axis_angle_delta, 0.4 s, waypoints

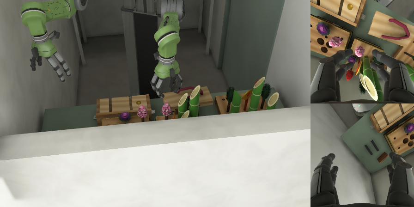R 563 -153 305, 0 0 -100, 14 99 0, 126, tips 18 -74 147, 18 74 147, -18 74 147, -18 -74 147. L 429 289 214, 1 -1 -100, -75 66 -1, 44, tips 19 30 147, 18 -30 146, -18 -30 146, -18 30 146. Base. Camera 1433 644 1188, -66 -27 -70, -35 94 -3

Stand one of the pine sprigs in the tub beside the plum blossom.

right position: 0.0 0.0 0.0; rotation: -0.94 -0.34 -0.06 0.1
left position: -8.6 12.8 0.5; rotation: 0.06 0.05 -1.00 10.7; gripper: 4.5; thumb: 0.0 0.0 0.0; index: 0.0 0.0 0.0; middle: 0.0 0.0 0.0; ring: 0.0 0.0 0.0
base: 0.0 0.0 0.0
